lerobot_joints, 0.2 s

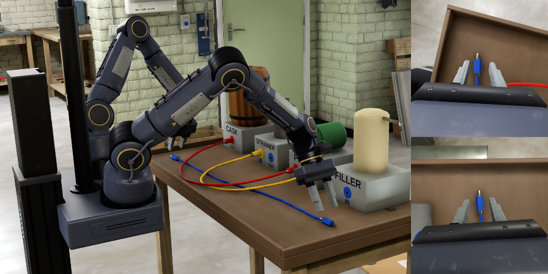R joints 15 45 6 85 113 -57 113, 546 -408 58, 6 -47 -88, -99 -13 0, 40. L joints 5 34 -7 110 118 -52 138, 407 384 58, -9 47 -88, 98 19 0, 40. Torso joints 502. Base. Camera -349 -1688 681, 38 89 -26, 91 -40 -5
{"right_j1.pos": 15.4, "right_j2.pos": 45.5, "right_j3.pos": 6.2, "right_j4.pos": 84.7, "right_j5.pos": 113.5, "right_j6.pos": -56.9, "right_j7.pos": 113.2, "right_grip.pos": 37, "left_j1.pos": 5.3, "left_j2.pos": 34.2, "left_j3.pos": -7.3, "left_j4.pos": 109.9, "left_j5.pos": 118.1, "left_j6.pos": -52.4, "left_j7.pos": 137.8, "left_grip.pos": 37, "t1.pos": 501.6, "forward.pos": 0.0, "left.pos": 0.0, "turn_left.pos": 0.0}

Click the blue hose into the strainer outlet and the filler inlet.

{"right_j1.pos": 15.5, "right_j2.pos": 47.9, "right_j3.pos": 5.4, "right_j4.pos": 84.2, "right_j5.pos": 112.4, "right_j6.pos": -55.5, "right_j7.pos": 115.3, "right_grip.pos": 31, "left_j1.pos": 5.6, "left_j2.pos": 37.3, "left_j3.pos": -8.1, "left_j4.pos": 109.3, "left_j5.pos": 117.9, "left_j6.pos": -51.1, "left_j7.pos": 141.2, "left_grip.pos": 31, "t1.pos": 501.6, "forward.pos": -0.1, "left.pos": 0.0, "turn_left.pos": 0.0}
